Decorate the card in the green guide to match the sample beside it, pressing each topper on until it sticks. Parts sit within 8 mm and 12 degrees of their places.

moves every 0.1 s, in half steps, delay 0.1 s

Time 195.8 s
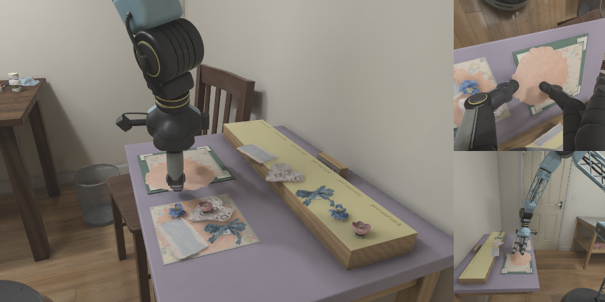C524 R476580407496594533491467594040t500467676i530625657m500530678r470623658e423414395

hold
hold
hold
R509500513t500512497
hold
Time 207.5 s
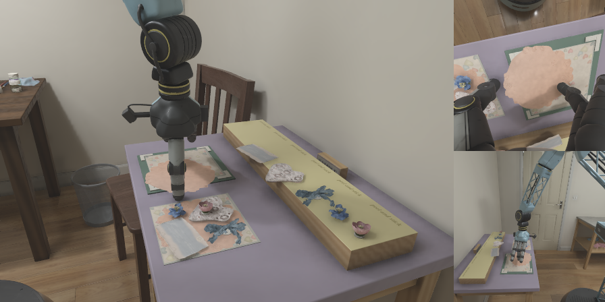C524 R476582413499599512489488599116t500429676i530625657m500569678r470623658e419414417

R499500506498500500500t500496500m500504500
R499502504498500500500t500499500m500501500
R499502506t500496500m500504500
R499502506498500500500t500499500m500501500
R499500506498500500500t500496500m500504500
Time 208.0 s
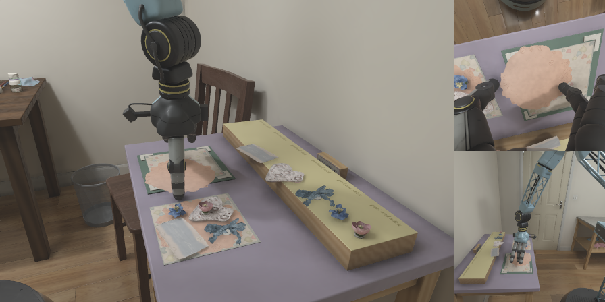C524 R476583415499599510489490599123t500426676i530625657m500572678r470623658e419414420

R499502506498500498500t500499500m500501500
R499502506498500498500t500496500m500504500
R499502506498500500500t500499500m500501500
R499502506498500500500t500496500m500504500
R499502506498500500500t500499500m500501500
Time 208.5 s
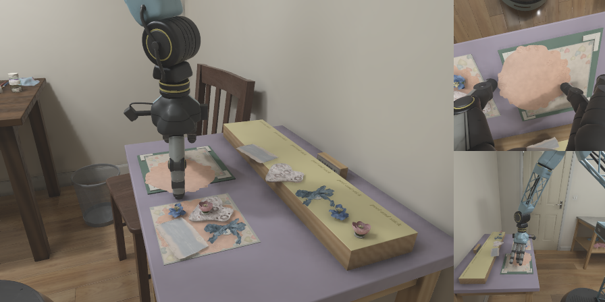C524 R476583416499600508489492599130t500422676i530625657m500576678r470623658e418414423

R499502506498500500500t500496500m500504500
R499502506498500498500t500499500m500501500
R499502506496500499500t500496500m500504500
R500500508t500493500m500507500
R499502506t500494501m500510500
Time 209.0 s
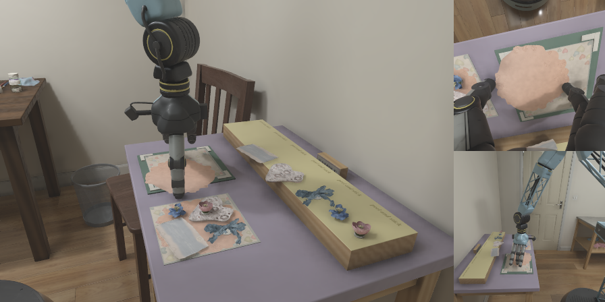C524 R476583418499600506489494599141t500417676i530625657m500582678r470623658e417415427

Rt500494501m500509499
Rt500496501m500505500
R500500502
Rt500495499
R500500500
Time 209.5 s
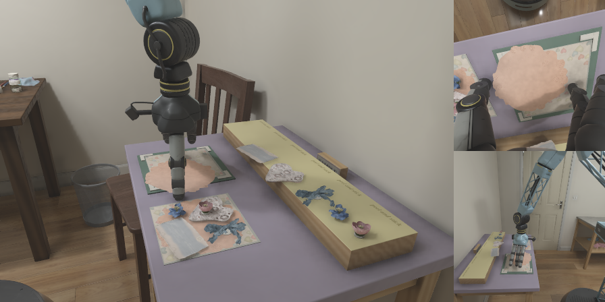C524 R476584419499600505489495599152t500409676i530625657m500591678r470623658e417415427

Rt500496499
Rt500499500
Rt500501500
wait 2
R500502500
hold
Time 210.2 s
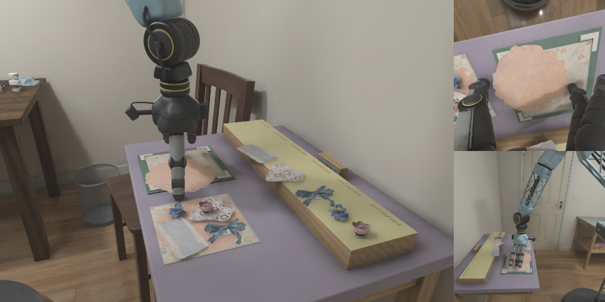C524 R475584419499600505489494599152t500407676i530625657m500591678r470623658e418415427

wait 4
Rt500501501
hold
hold
R500500502
R499498504
R499498506
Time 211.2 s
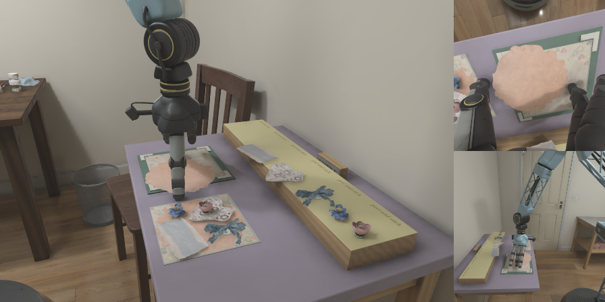C524 R476584419500600505489495599152t500407676i530625657m500591678r470623658e417415427

R499500506t500501500
hold
R498500502t500500499
R498500502
R500500502t500499500
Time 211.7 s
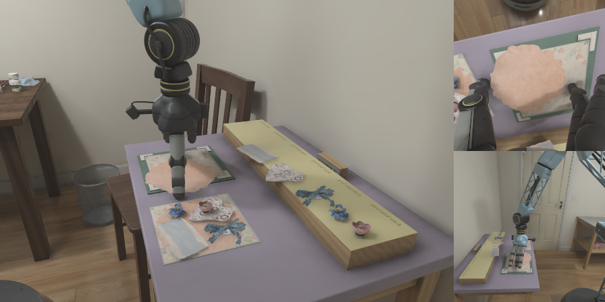C524 R475584420499600505489495599152t500408676i530625657m500591678r470623658e417415428

hold
hold
hold
R498500502e500502508
Rt500501500
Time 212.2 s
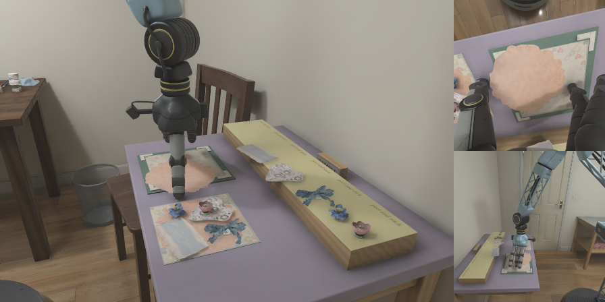C524 R475584420500600505489494599152t500407676i530625657m500591678r470623658e417415428

hold
hold
hold
R500500502
hold
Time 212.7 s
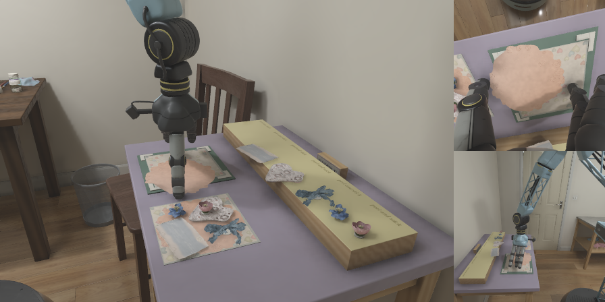C524 R475584420499600505489495599152t500407676i530625657m500591678r470623658e417415429

hold
hold
R500500502
R499498504
hold
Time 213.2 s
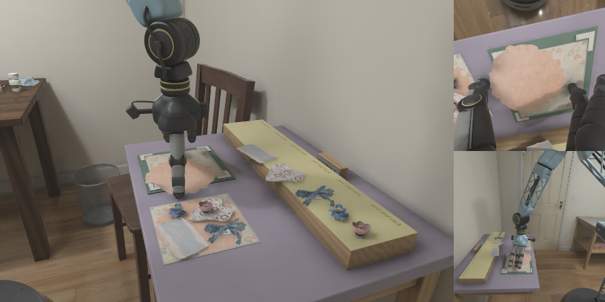C524 R475584421500600505489495599152t500407676i530625657m500591678r470623658e417415429

hold
hold
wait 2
R501498494
R502496489
R501488485502500500500
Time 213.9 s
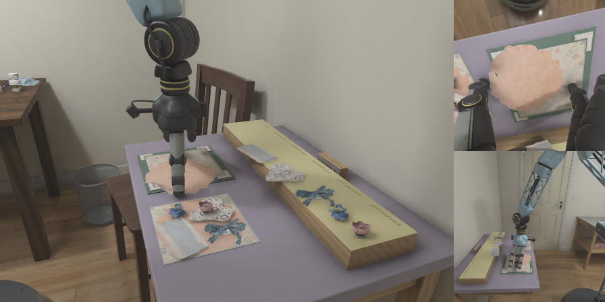C524 R475583420500600505489495599152t500407676i530625657m500591678r470623658e417415429

R501478484504500501500
R501468485506500501500
R502464489508500500500
R501476496506500501500
hold
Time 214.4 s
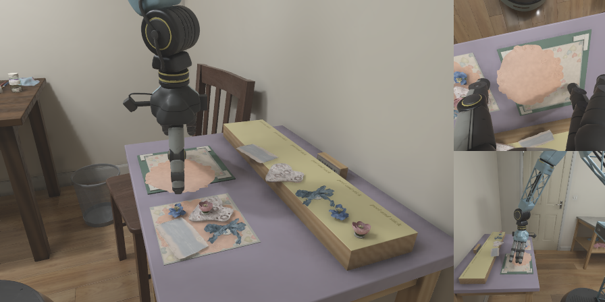C524 R476577417499599510489490599152t500407676i530625657m500591678r470623658e415410422

R500500502
hold
hold
hold
hold
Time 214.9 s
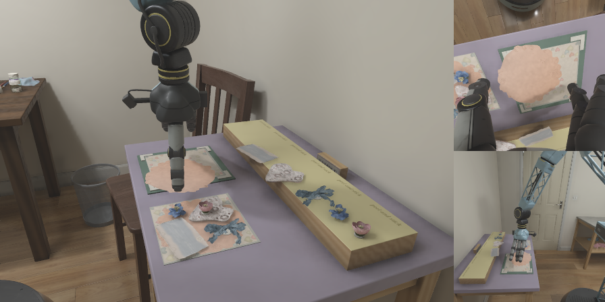C524 R476576417499599511489489599152t500407676i530625657m500591678r470623658e415410422

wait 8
R500498498t500504500m500496500
Rt500507500m500493500
R501496496t500510500m500491500
R501494496t500510500m500490500
R501492494502500500500t500510500m500490500
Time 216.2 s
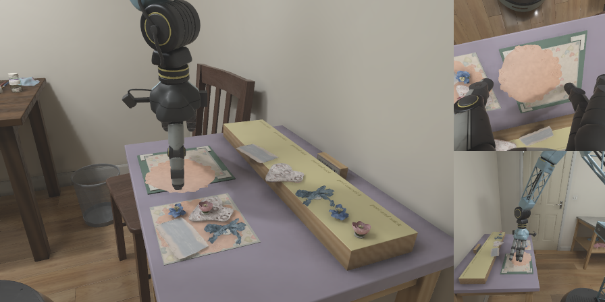C524 R476576417499599511489489599139t500418676i530625657m500580679r470623658e415409421

R500492492t500508499m500490499
R500492492t500507499m500490499
R500492492t500506499m500490499
R500492492502500502500t500506500m500490500
R500494490t500507500m500489500
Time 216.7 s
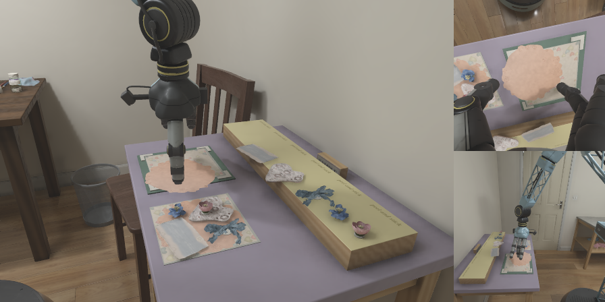C524 R476573415499599512489488599113t500428676i530625657m500564678r470623658e414408419

R500496492t500508500m500489500
R501498494t500509500m500488500
R501502494t500509500m500488499
R500504492502500500500t500509500m500488494e504504497
R500504492t500509500m500488489
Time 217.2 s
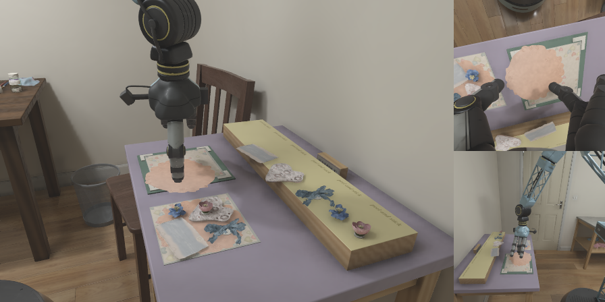C524 R476573413498599513489487598083t500439676i530625657m500546676r470623658e415408417

R500504492t500509500m500489485
R502504491t500509500m500496493
R500504492t500509497m500497493
R500504492502500500500t500510491m500498496
R500504492t500511487
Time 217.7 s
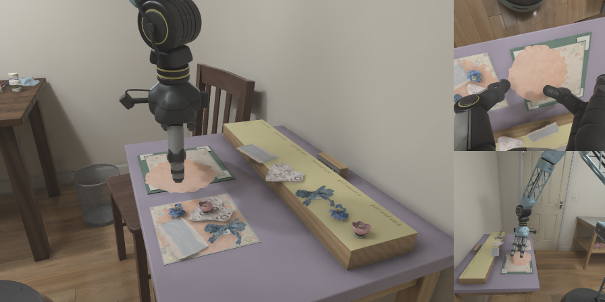C524 R476574411499599514489486598058t500453673i530625657m500535661r470623658e416409415

R500504492t500511485m500499499
R500504492t500508494i500498501m500497499r500501499
R500504492502500502500t500499504i500495504r500498502
R502504491t500497502i500501500m500501500r500501498
R500506492t500501496m500502501
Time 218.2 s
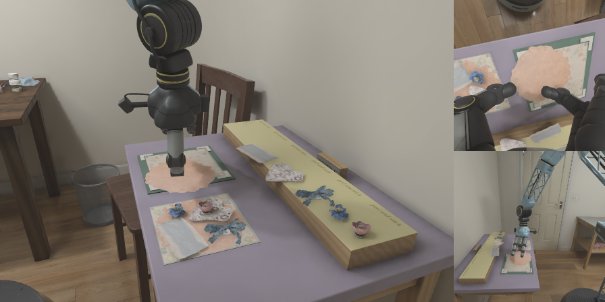C524 R477576408498599515489484598047t500461664i530622659m500532659r470622660e417410413

R501508494t500501498i500501499m500499500r500502498
R500510492502500500500i500495504m500497499r500501499
R500512492t500501498i500501499m500501500r500505496
R500512492m500502500
R501512494m500502501
